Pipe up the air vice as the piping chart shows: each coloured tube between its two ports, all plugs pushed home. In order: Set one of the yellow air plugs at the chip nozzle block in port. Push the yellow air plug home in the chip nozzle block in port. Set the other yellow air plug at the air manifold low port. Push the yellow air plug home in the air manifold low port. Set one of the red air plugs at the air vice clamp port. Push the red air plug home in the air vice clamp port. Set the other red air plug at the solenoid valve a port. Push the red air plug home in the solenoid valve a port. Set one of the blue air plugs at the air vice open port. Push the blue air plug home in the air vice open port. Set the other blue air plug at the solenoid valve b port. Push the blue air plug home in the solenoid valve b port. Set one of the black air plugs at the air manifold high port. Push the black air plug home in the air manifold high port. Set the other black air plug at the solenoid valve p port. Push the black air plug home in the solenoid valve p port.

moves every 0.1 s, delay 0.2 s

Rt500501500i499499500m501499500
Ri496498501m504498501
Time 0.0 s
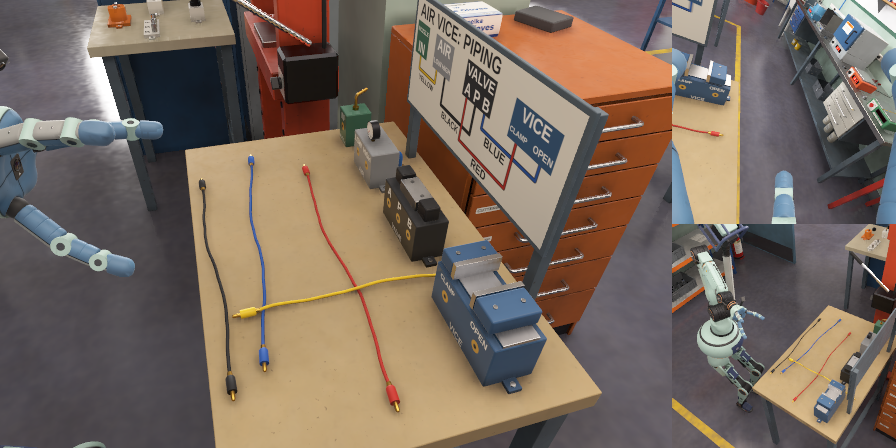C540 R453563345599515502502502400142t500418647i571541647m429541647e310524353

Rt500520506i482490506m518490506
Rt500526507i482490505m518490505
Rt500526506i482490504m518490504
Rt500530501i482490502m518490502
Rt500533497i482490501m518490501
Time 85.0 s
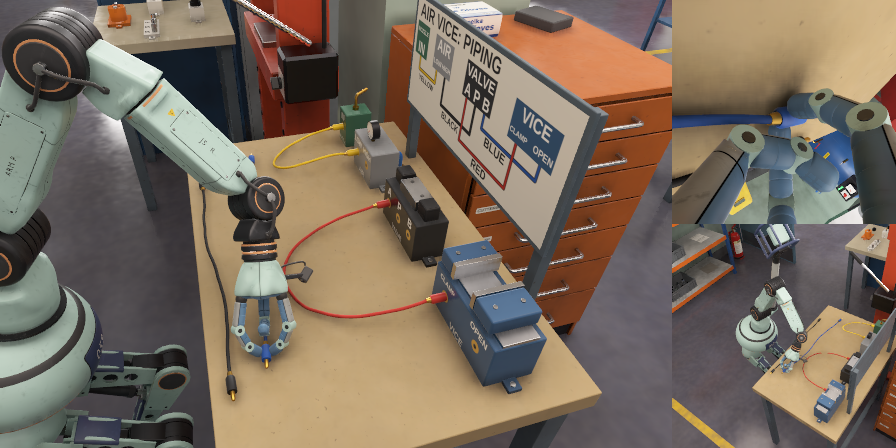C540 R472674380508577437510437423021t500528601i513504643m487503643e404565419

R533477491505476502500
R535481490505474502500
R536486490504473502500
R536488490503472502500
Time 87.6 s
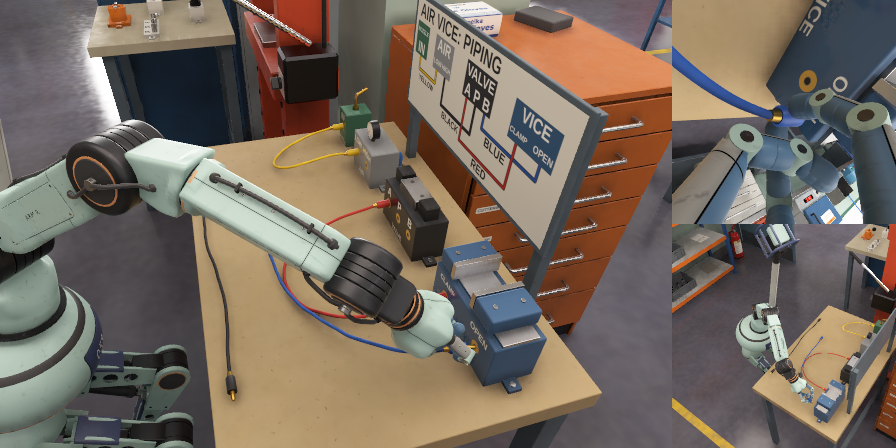C540 R546656367559579517575438522020t500528601i513504643m488500643e430592390

R501515507501492498500
R502515507501491498500
R504512506501493499500
R505508504500495499500
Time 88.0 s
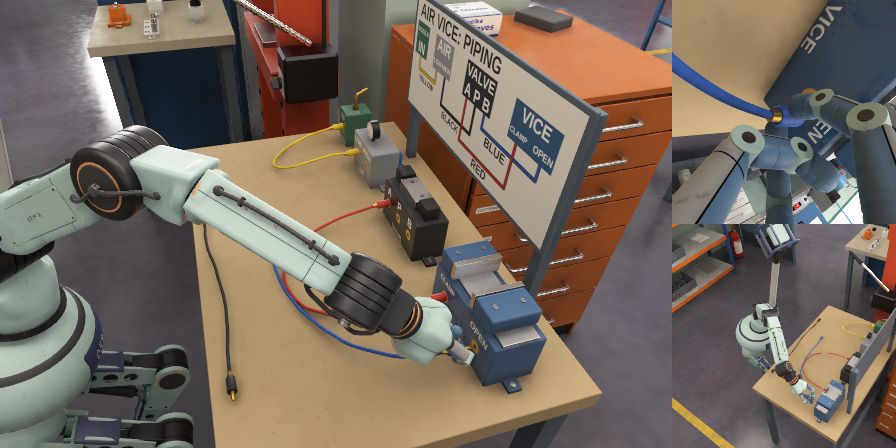C540 R546661369559577523572436528020t500528601i513504643m488500643e431593389

R504504503500497499500
hold
R500500500
hold
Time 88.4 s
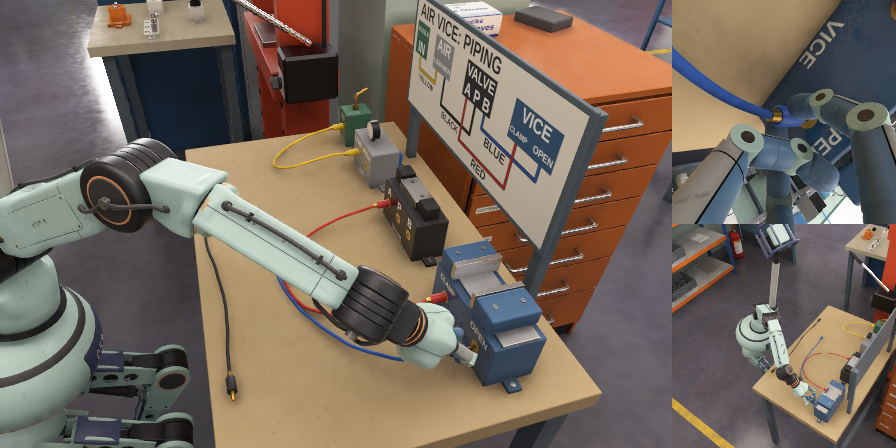C540 R548664371559576527569435533020t500528601i513504643m488500643e433598388

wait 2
R500501500
R501501500
R503501500
R505500501
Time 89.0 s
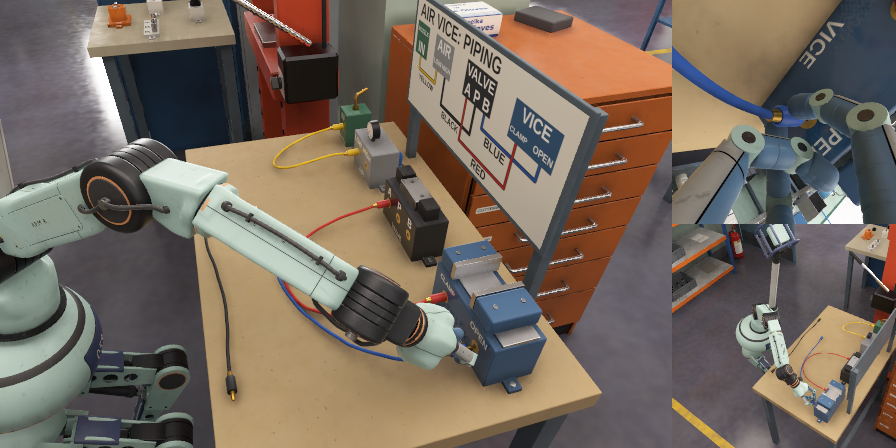C540 R548664371559576527569435533020t500528601i513504643m488500643e433598388

R507499502
R508499502
R508499502
R508500502
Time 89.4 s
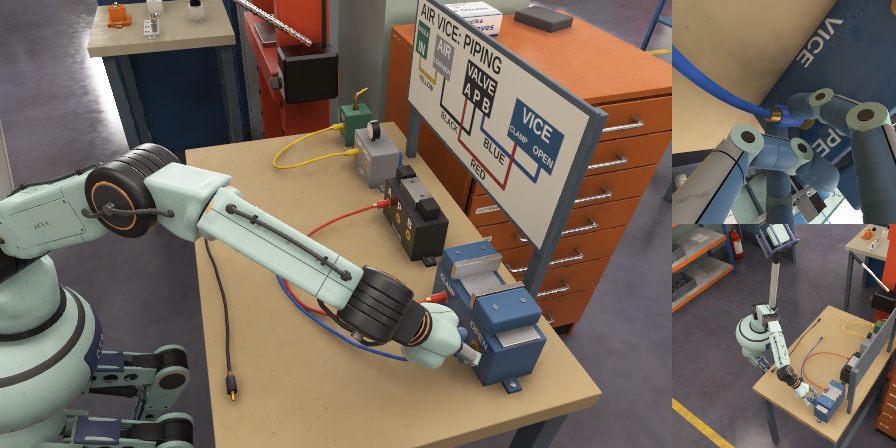C540 R550664372558576528569435533020t500528601i513504643m488500642e435600388

R506501502
hold
R500501500
R498501500
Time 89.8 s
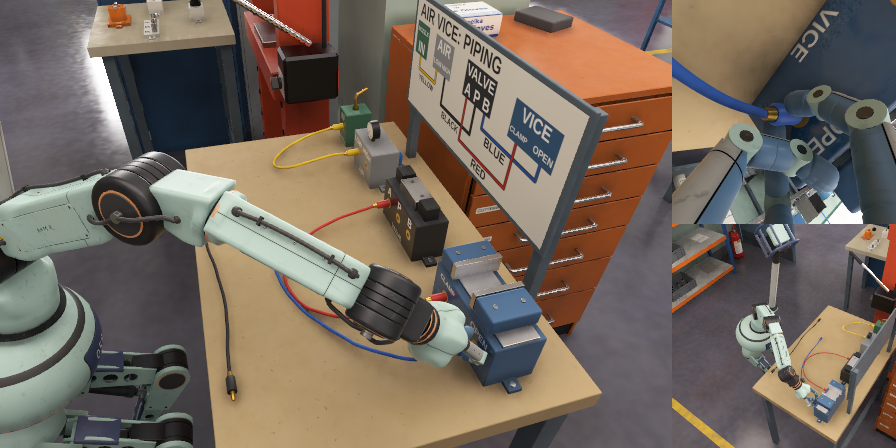C540 R552664372558576528569435533020t500528601i514501642m489497641e436603387

R499501500
hold
hold
Ri507504498m493504499
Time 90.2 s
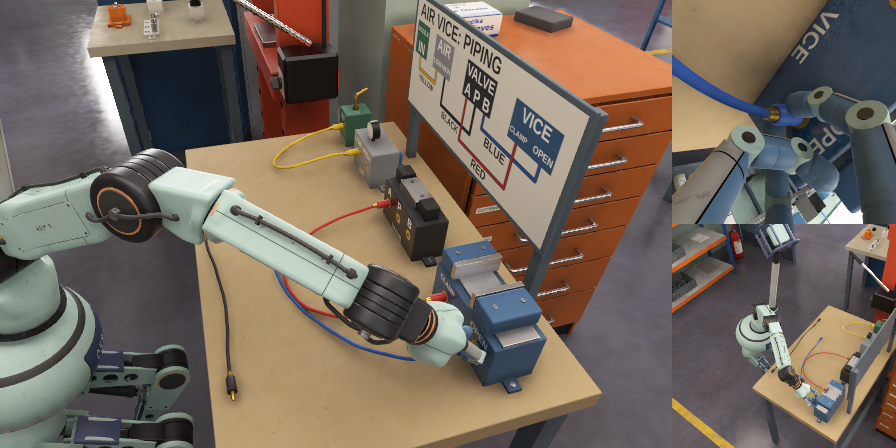C540 R551664372559576528569435533020t500528601i514502642m489498642e436601387

Ri507504499
Ri507504499m493504499
Rt500500501i508505499m492505499
Ri506506503m491509504
Ri501505504m496508505
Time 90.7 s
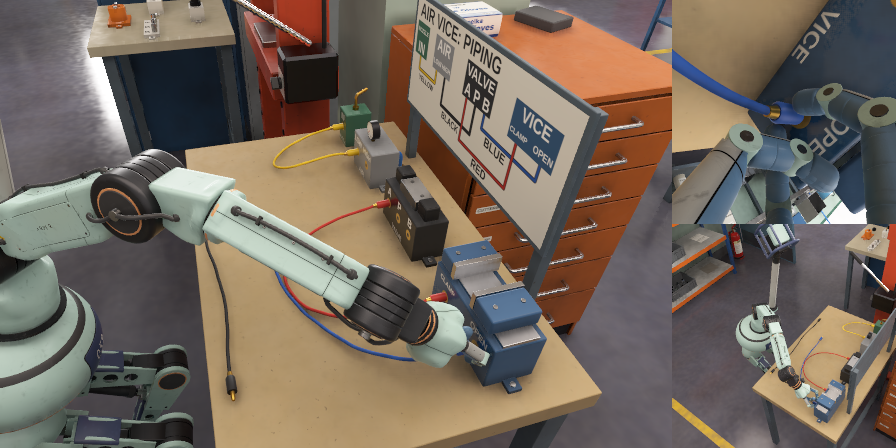C540 R552664372559576528569435533028t500528601i520506641m483501640e436602387

Rt500500498i497502503m501506504
Ri497501503m502503503
Ri498501502m501502502
Rm500502502
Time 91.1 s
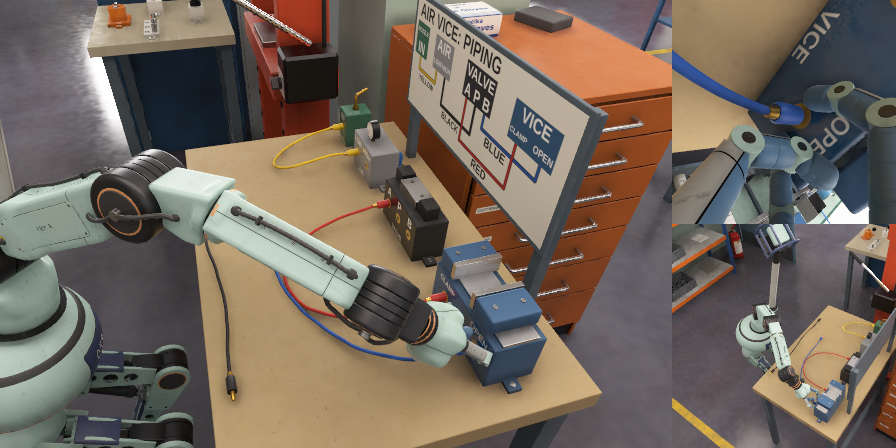C540 R552664372559576528569435533037t500528602i523511644m477510645e436602387

Rm500503502
Rt500500501m500504503
R499501500m499506502
R495502499t500500502m499507502
R491502499m498507501
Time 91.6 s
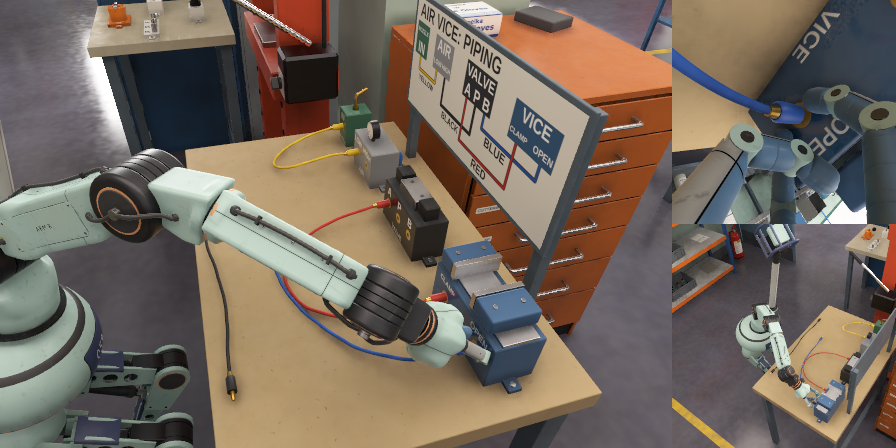C540 R551664372559576527569435533035t500528600i522512646m479511646e435601387

R489502498m499501499
R488502498m500497498
R492501499m501495498
hold
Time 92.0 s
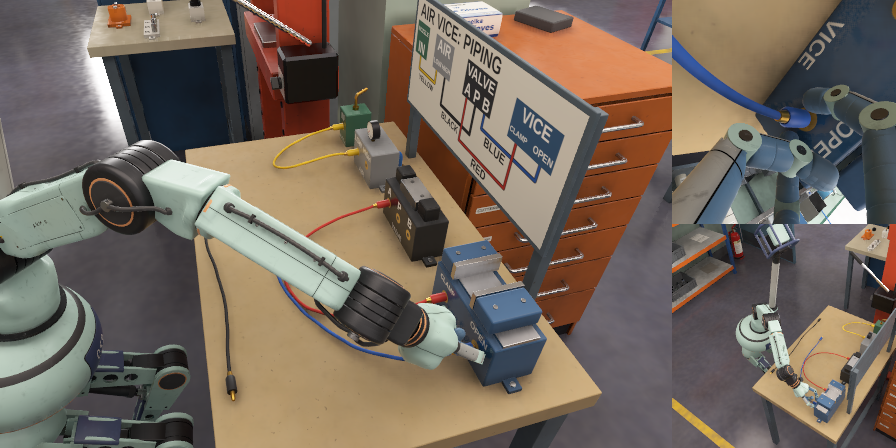C540 R548665371559576527569435533038t500528602i522512646m478517648e434598388

hold
Rm500499500
Ri492495500m508495500
Ri487492495m513492495
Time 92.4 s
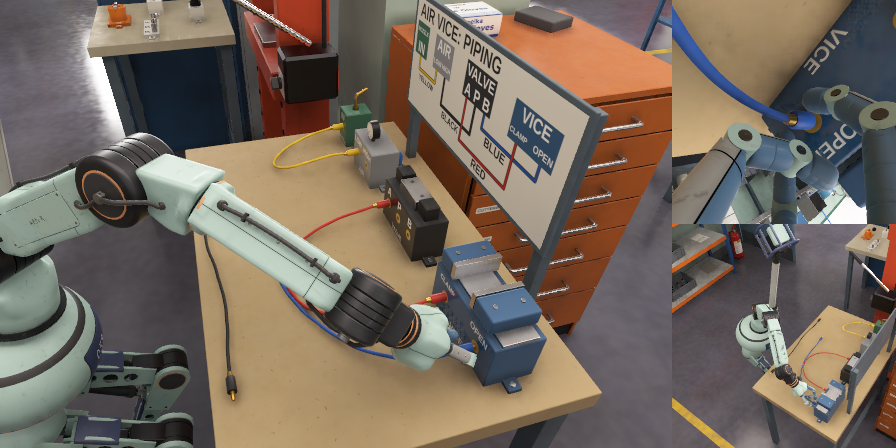C540 R546665371559576527569435533036t500528602i522512646m479513646e432596388

Ri486492494m514492494
Ri486492493m515491492
Ri488493494m515493491
Ri487493493m515495491
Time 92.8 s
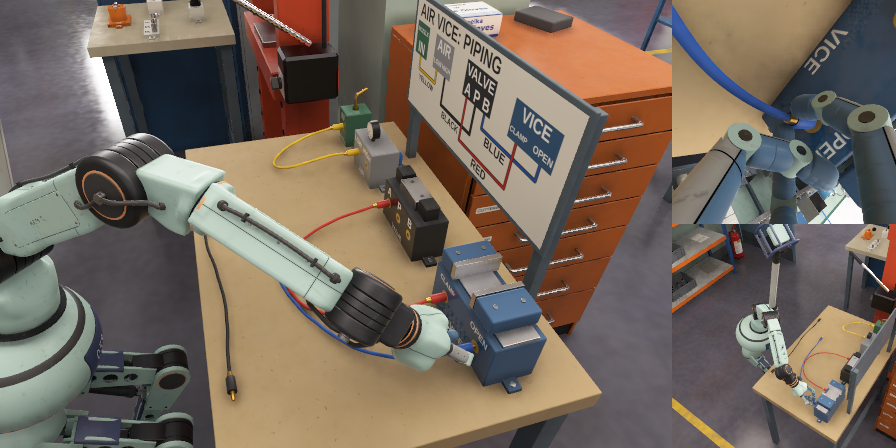C540 R546665371559576527569435533021t500528602i511506643m487506644e432596388

Ri485493491
Rt500500499
Rt500500498
Ri487495491
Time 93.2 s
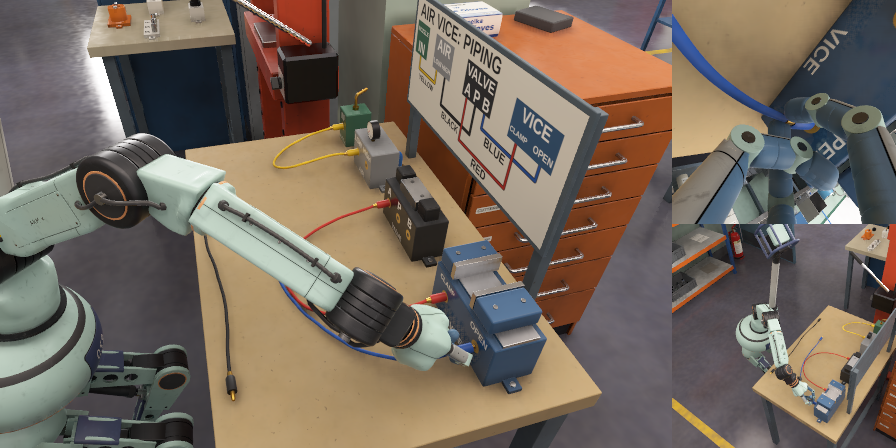C540 R546665371559576527569435533016t500528602i509504643m490502642e432596388

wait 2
R504499500
R508497500
R511497501
R512498503
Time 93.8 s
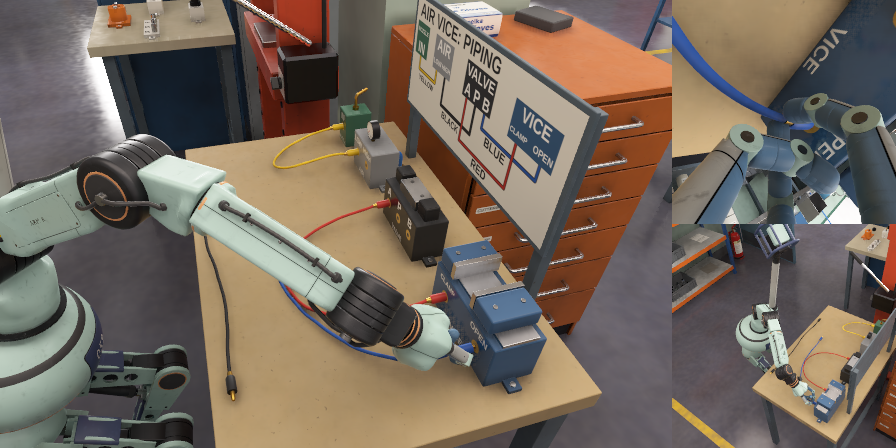C540 R547665371559576527569435533016t500528600i509503642m490501642e433597388

R514499504t500500502i486502494m511505496
R515499505t500500499i486505496m509508499
R514500505i484506495m511509498
R513500505
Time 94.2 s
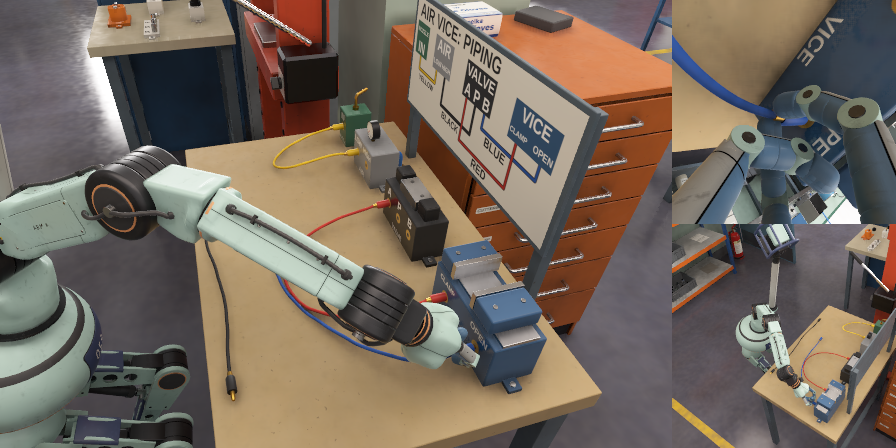C540 R550664371558577527569436533019t500528600i511494639m492492637e435601387

R512500505
R509500504t500500501
R501501502
R492502499
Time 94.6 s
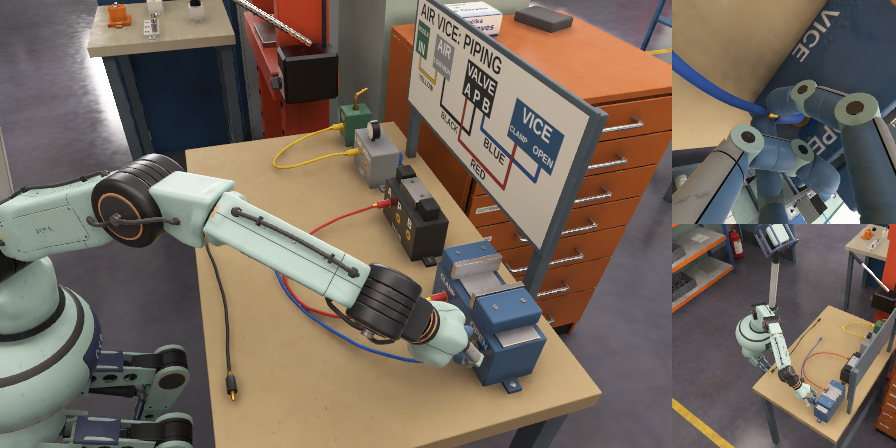C540 R552664372558577527570436533024t500528599i513488636m493487634e436603387

R490503498
R490503497t500500502
R493502498i485497491m513501494
R496501499t500500499i485493489m514497491
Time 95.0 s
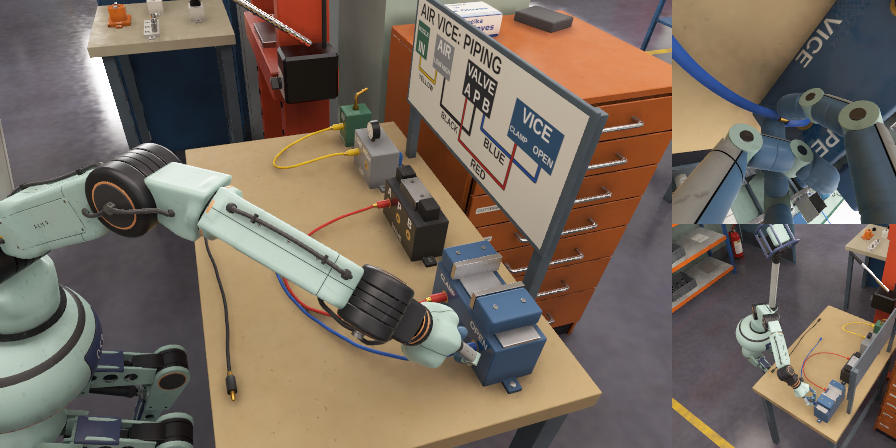C540 R549665372559576527569435533016t500528600i510499641m491497639e434599388

hold
hold
Ri507504499m493504499
hold
Rt500500501i507504499m493504499
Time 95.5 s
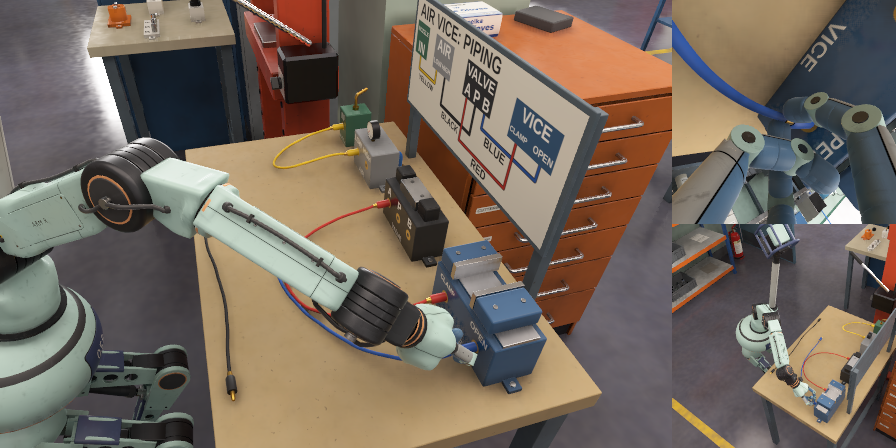C540 R548665371559576527569435533016t500528600i509503642m491501641e433597388

Rt500500502i508505500m491506501
Ri509506503m491508504
Rt500500502i506505505m496506505
Ri501503504m500503504
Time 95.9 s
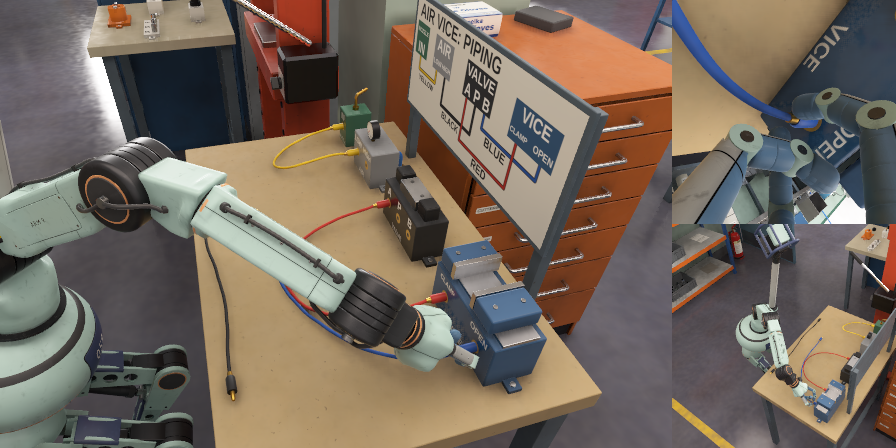C540 R547665371559576527569435533027t500528601i516507641m483506640e433597388

Rt500500498i500501503m501501503
Rm500501502
Ri500500501
hold
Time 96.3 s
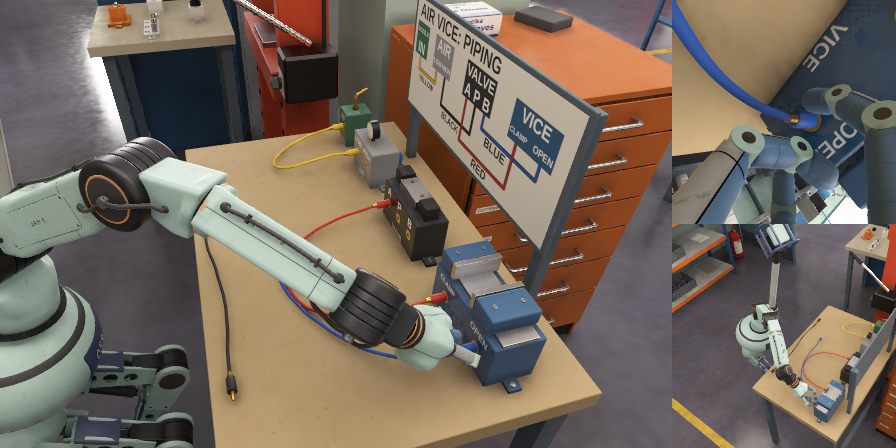C540 R547665371559576527569435533036t500528601i522512646m479512645e433597388

hold
R494490504500499500500t500500501
R486480509500496500500
R475477520500491500500t500500502
R466477530500486501500
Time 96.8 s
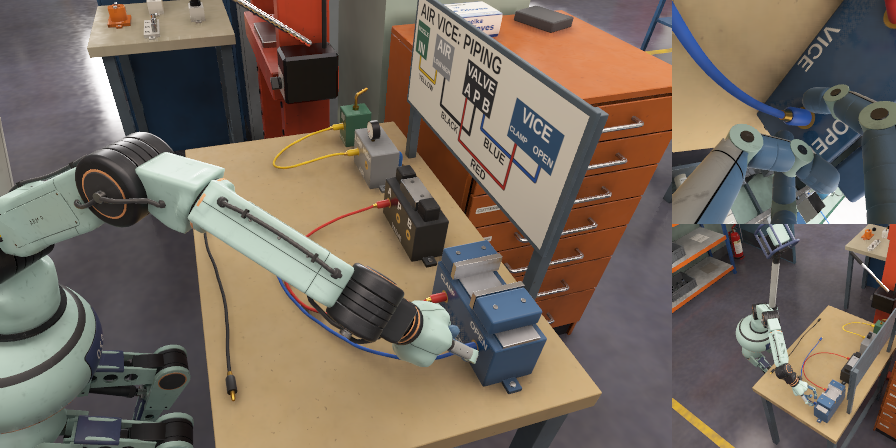C540 R546662372558576528568435534036t500528600i522512646m478513646e432595388

R461479538500481501500
R459482542500478501500
R458485544500476501500
R458487546500475502500
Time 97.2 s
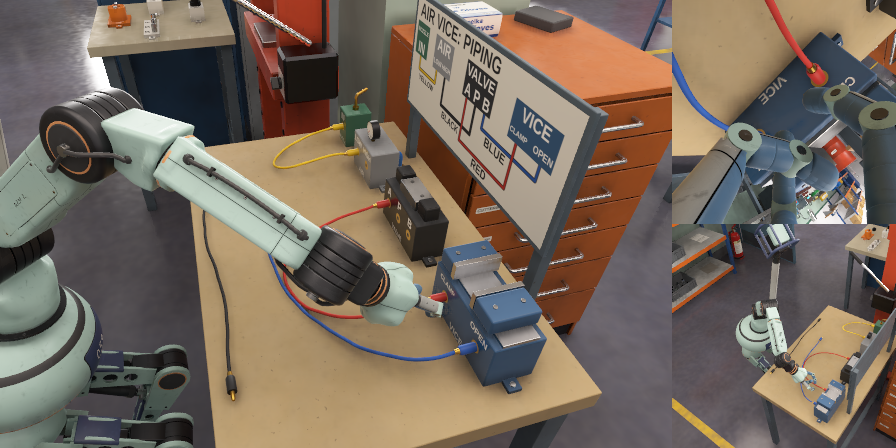C540 R530653386551576540559435549036t500528602i522512646m478513646e424582394

R459490547500474502500
R459491548500474501500
R460493547499474501500
R460494548499473502500
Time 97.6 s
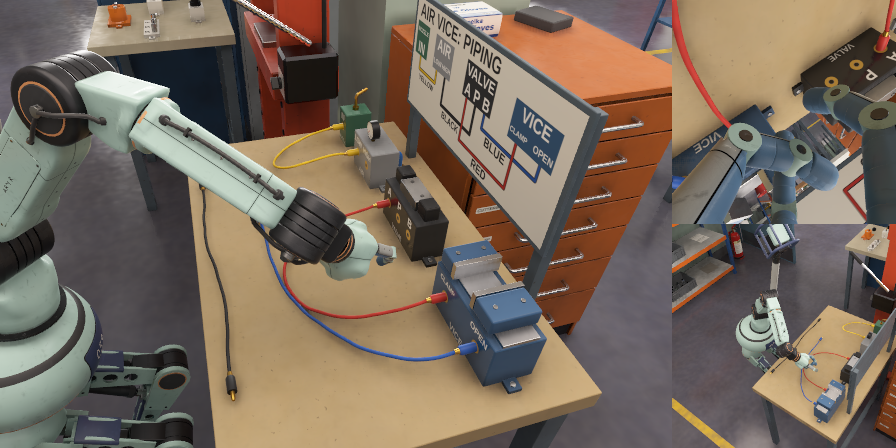C540 R512647407532577555538436567036t500528602i522512646m478513646e415573401

R460496548500473502500
R460498549500473501500
R460500549499474501500
R460501550499475501500
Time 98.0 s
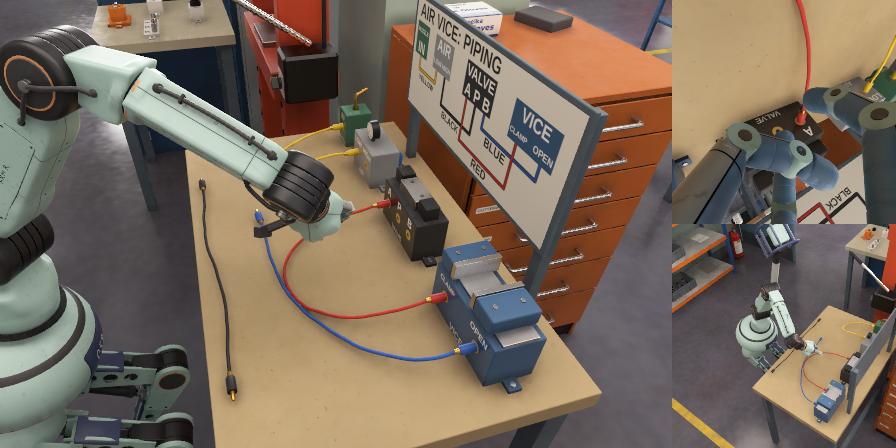C540 R493645428508578562509438578036t500528602i522512646m478513646e409568408

R461504550500476501500
R462508549500477501500
R466513545500480501500
R471516538500484500500
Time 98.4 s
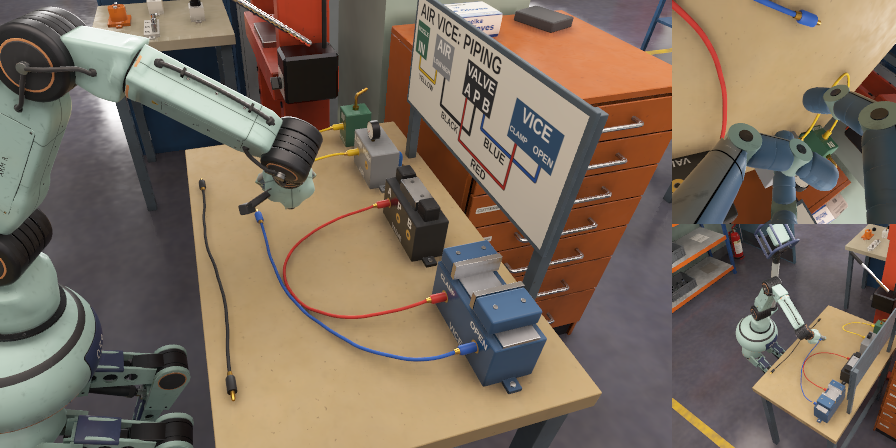C540 R475646450486579559481439577036t500528602i522512646m478513646e404564416

R480518527500488500500
R489517516500492500500
R496511507500496501500
hold
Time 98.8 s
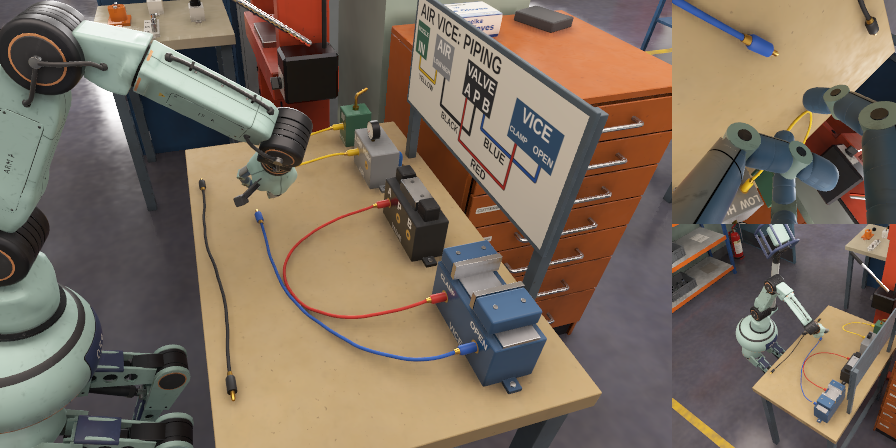C540 R464653464473580554464439571036t500528602i522512646m478513646e403564421

R500500500500500500500
hold
R500502499
R498509498500502500500
R495518498500504500500
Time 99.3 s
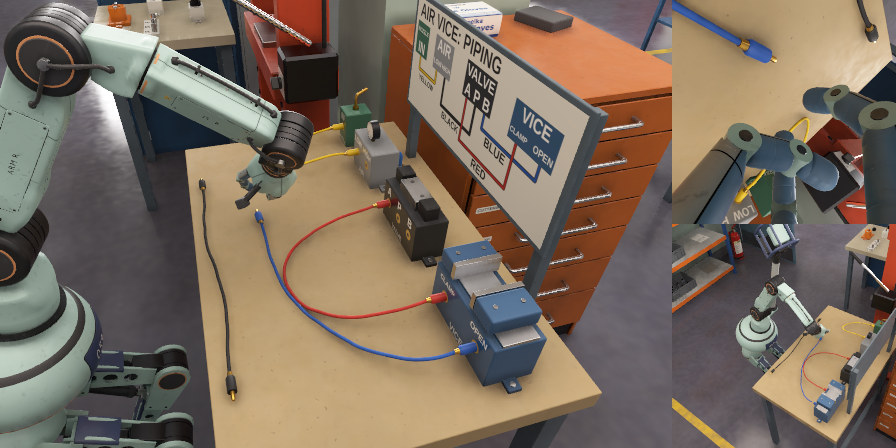C540 R463655465472579554463439570036t500528602i522512646m478513646e404565422

R493526497500507500500
R493530497500508500500
R494529497499507500500
R496526498499506499500
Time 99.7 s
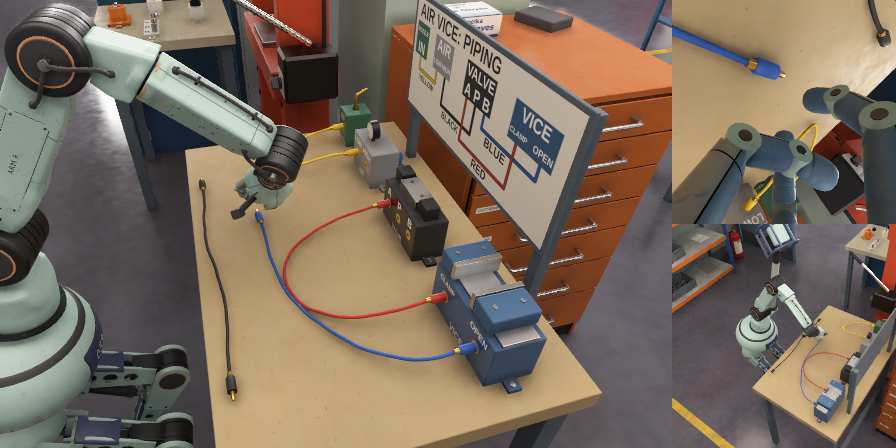C540 R461663464475579556468439572036t500528602i522512646m478513646e405565421

R498520499
R499513499500501500500
R500507500
hold
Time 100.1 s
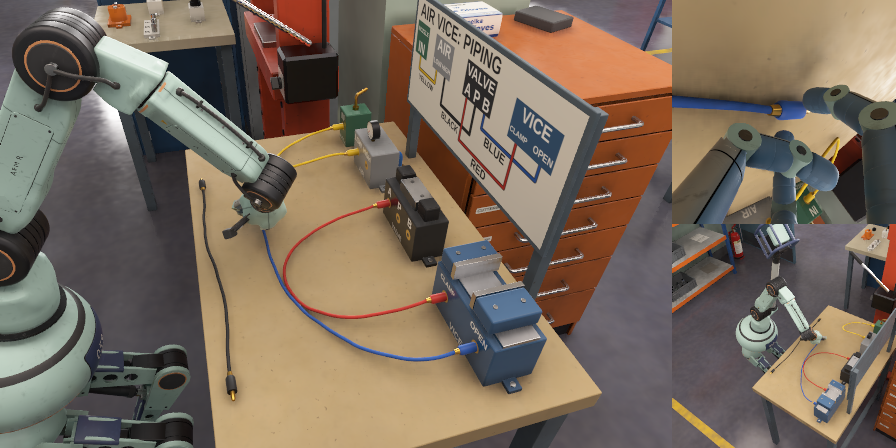C540 R460674463480580557473440575036t500528602i522512646m478513646e407567421

hold
hold
Ri492496500m508495501
Ri486493495m513493496
Ri486492494m514492494
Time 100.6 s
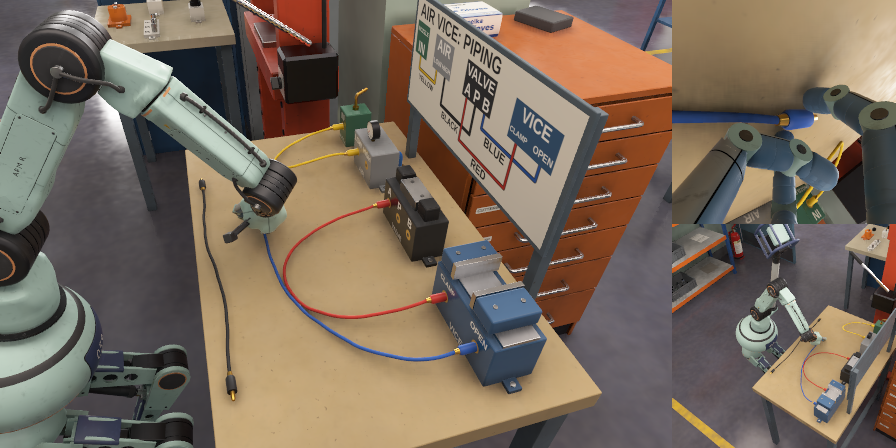C540 R460676463480580557474439575036t500528602i522512646m478513646e408568421

Ri486492493m515491492
Ri486493492m515492491
Ri485494491m515493491
hold
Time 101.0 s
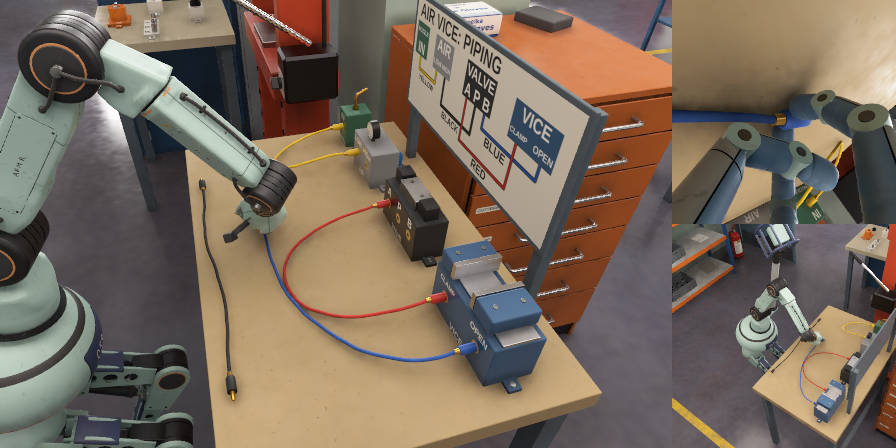C540 R460676463480580557474439575023t500528602i513506644m486507644e408567421

Ri485497492m515496492
hold
Rt500500498i486498493
hold
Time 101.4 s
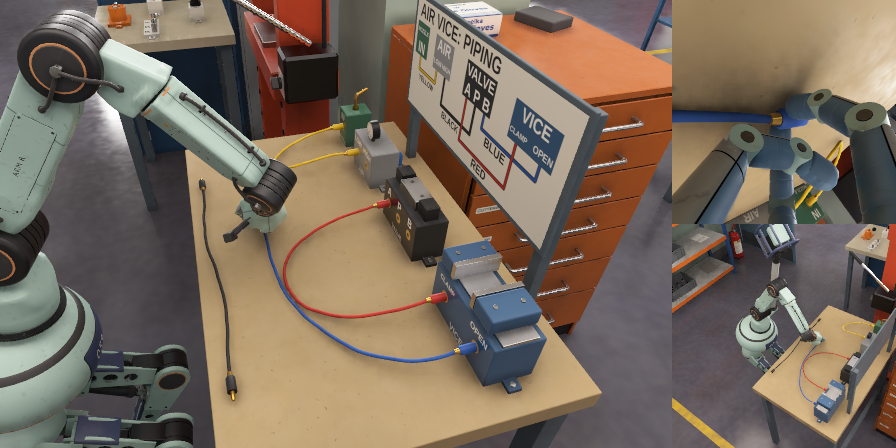C540 R460675464480579557474439575021t500528602i513503643m487504643e408567421

hold
R503491498500502500500
R507480495500506500500
R514474489500513500500
R522474484499519500500
R528478481499522500500
